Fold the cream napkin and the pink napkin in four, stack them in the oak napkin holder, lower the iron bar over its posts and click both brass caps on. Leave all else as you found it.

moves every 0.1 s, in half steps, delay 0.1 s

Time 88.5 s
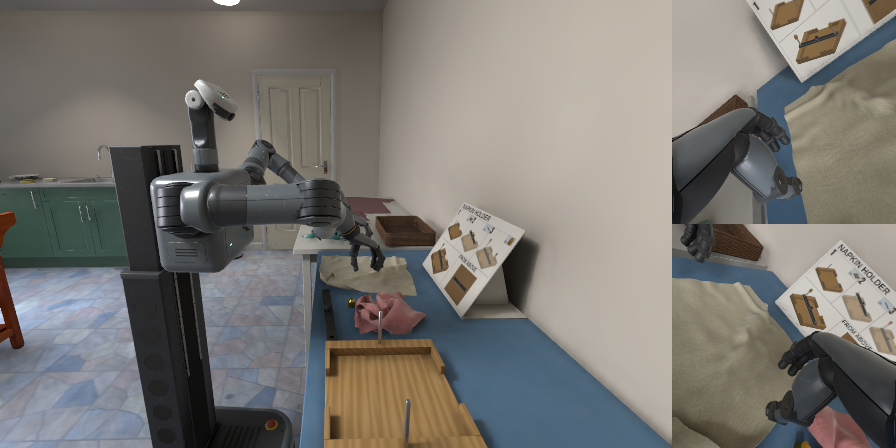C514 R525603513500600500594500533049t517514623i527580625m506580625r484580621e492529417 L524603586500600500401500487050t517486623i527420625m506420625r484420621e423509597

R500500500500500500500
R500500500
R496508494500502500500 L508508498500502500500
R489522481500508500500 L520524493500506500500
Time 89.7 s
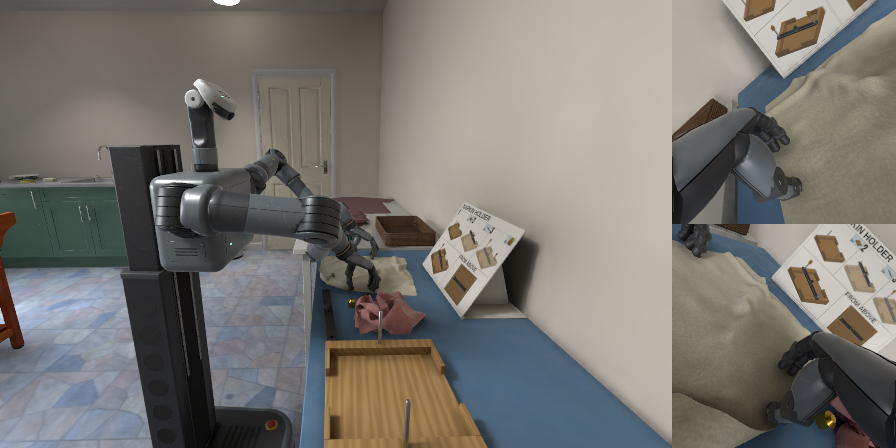C514 R522619507501600500598499522049t517514623i527580625m506580625r484580621e492538417 L531619584501600500400501499050t517486623i527420625m506420624r484420621e434519599

hold
R502512500
Lt501502501i500501500
Rt500501500i500499499m500499500r500499500 Lt501499501m500501500r500501500
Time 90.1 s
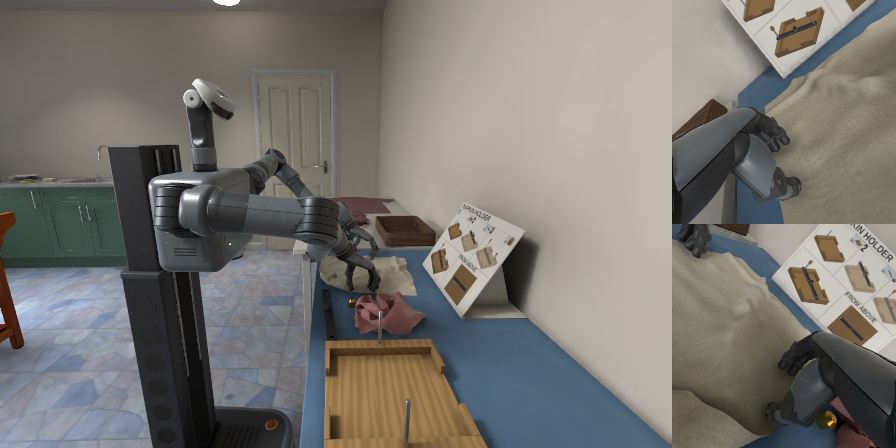C514 R522619508501600500598499522049t517514623i527579625m506580624r484580621e492538417 L530619584501600500400501499049t516485623i527420625m506420624r484420621e434519599

Rt500505500i500495499m500495500r500495500 Lt501495501i500505500m500505500r500505500
Ri500495500
Rm500495500r500495500 Li499506500m500505500r500505500
Rt500505500i500496500m500495500r500494500 Lt501496500i499506500m500505500r500506500
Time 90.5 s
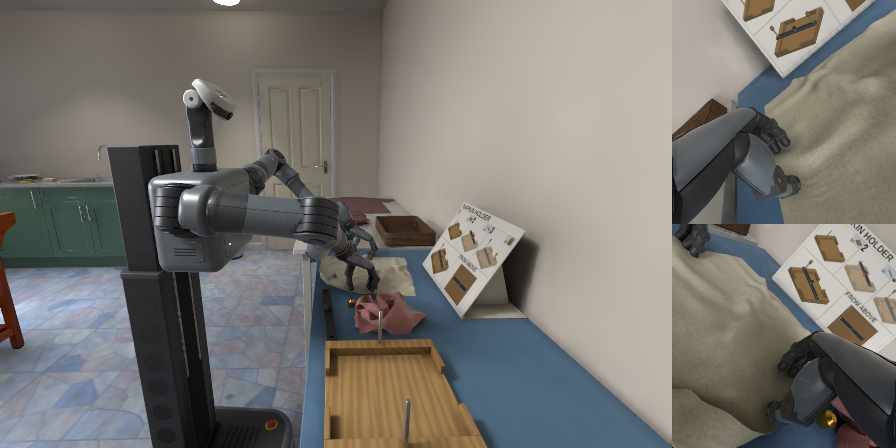C514 R522619508501600500598499522044t516515623i526575624m506576624r485576621e492538417 L530619584501600500400501499042t516483624i526424625m506424624r485424621e434519599

Ri500495500m500495500r501494500 Lt501495500i499506500m500505500r501506500
Rm500495500r501494500 Li499506500m500505500r501506500
Rt501505500i500496500m500495500r501494500 Li499507500m500505500r501506500
Rt501505500i500495500m500495500r501494500 Lt501494500i499507500m500505500r501506500
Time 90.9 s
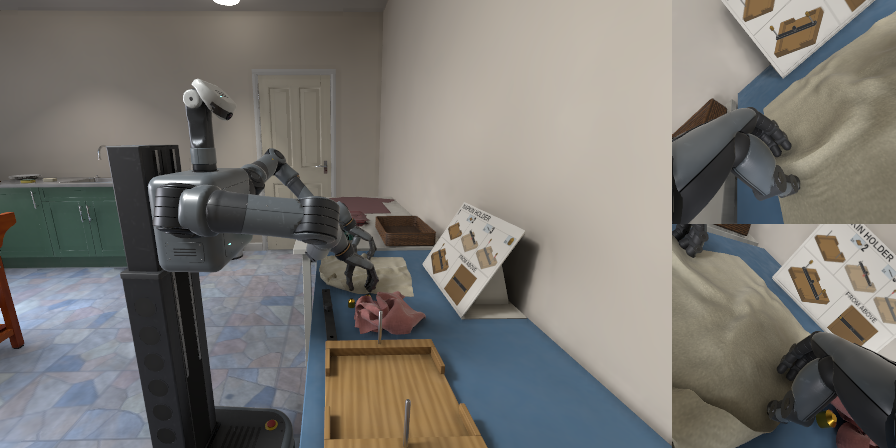C514 R521619508500600500598500522039t516515623i526571625m506571624r485570621e492538417 L530619584501600500400501499036t515483624i526430625m506429624r485430621e434519599

Rt501506500m500495500r501494500 Li499507499m500505500r501506500
Ri500495500m500495500r501494500 Lt501493499i499507499m500505500r501506500
Rt501506500i500495500m500495500r501494500 Lt502497499i499506499m500505500r501506500
Rt500506500i500495500m500495500r501494500 L506514504i500504500m500505500r501506500
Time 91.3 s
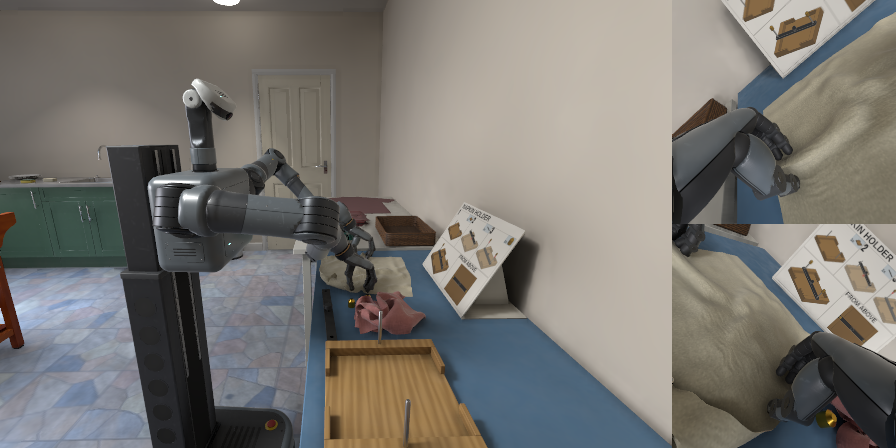C514 R521619507500600500598499522031t516517623i525566625m506564624r486561621e492538417 L530619584501600500400501499027t515482624i525439624m506436624r486438621e434519599

Rt500507500i500495500m500495500r501494499 Li500504500m500505500r501506499
Rt501507500i500495500m500495500r501494499 Lt501497500i500504500m500505500r501506499
Rt501502500i500495500m500495500r501494500 Li500504500m500504500r501506500
Ri499494500m500495500 Li500504500m500505500
